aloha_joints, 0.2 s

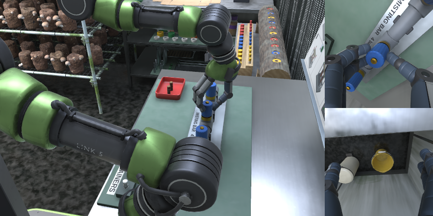R joints 5 44 32 -3 -116 -5, 625 -271 88, 0 0 -100, 100 0 0, 126, tips 0 -75 146, 12 74 147, -12 74 147. L joints -5 39 49 -14 -70 -142, 685 165 117, -27 -14 -95, 82 48 -31, 25, tips 0 20 145, 12 -22 147, -12 -21 146. Torso joints 829. Base. Camera 728 -549 617, -20 79 -58, 98 21 -4
[-0.095, 0.679, 0.857, -0.245, -1.226, -2.476, 0.19, 0.000, 0.020, 0.145, 0.012, -0.022, 0.147, -0.012, -0.021, 0.146, 0.081, 0.776, 0.559, -0.058, -2.029, -0.088, 1.00, 0.000, -0.075, 0.146, 0.012, 0.074, 0.147, -0.012, 0.074, 0.147, 0.829, 0.000, 0.000, 0.000]

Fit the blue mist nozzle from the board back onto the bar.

[-0.090, 0.667, 0.877, -0.319, -1.322, -2.148, 0.24, 0.000, 0.024, 0.145, 0.012, -0.025, 0.147, -0.012, -0.025, 0.146, 0.081, 0.774, 0.562, -0.058, -2.031, -0.088, 1.00, 0.000, -0.075, 0.146, 0.012, 0.074, 0.147, -0.012, 0.074, 0.147, 0.829, 0.000, 0.000, 0.000]
